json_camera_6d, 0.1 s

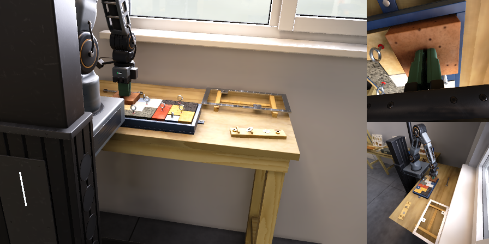R -216 -110 1259, -4 91 42, 17 -41 90, 4. Base. Camera 497, 4 -91 -41
{"arm": {"position": [-0.216, -0.110, 1.259], "rotation": [-0.985, -0.103, 0.138, 0.168, -0.408, 0.897], "gripper": 0.004}, "base": [0.000, 0.000, 0.000]}

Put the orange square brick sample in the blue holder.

{"arm": {"position": [-0.215, -0.107, 1.260], "rotation": [-0.985, -0.103, 0.138, 0.168, -0.408, 0.897], "gripper": 0.000}, "base": [0.000, 0.000, 0.000]}
